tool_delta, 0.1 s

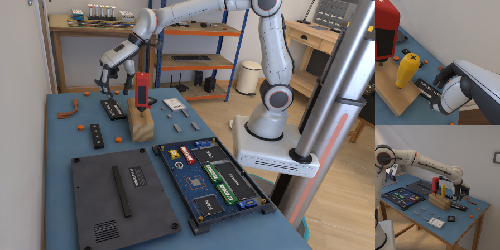R -214 465 944, 0 100 0, -85 0 -53, 42, tips 21 35 177, 33 98 178, 9 98 178, -14 57 94, -30 56 84. Base. Camera 1345, 7 52 85, 99 -13 0

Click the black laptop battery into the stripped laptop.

R500506502500500503499t500500500i500500500m500500500r500500500l501499500 B500500500
